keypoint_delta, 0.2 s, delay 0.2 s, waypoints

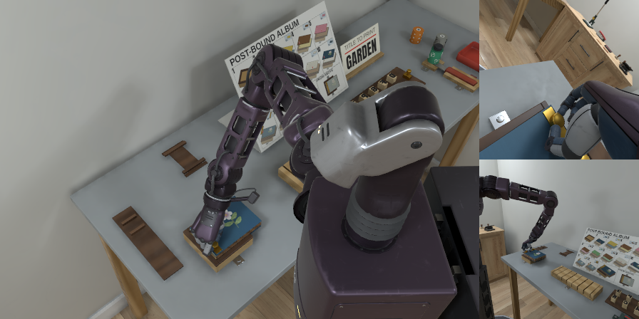R -66 1037 596, 0 100 0, -44 0 -90, 8, tips 14 25 90, 16 52 91, 6 37 57, -8 33 52, -17 33 47. Base. Camera 1895, 0 77 64, 100 0 0

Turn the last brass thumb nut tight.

R501500500503500489496500513t502517492i503484491m500500497r500500497l500500497 B500500501
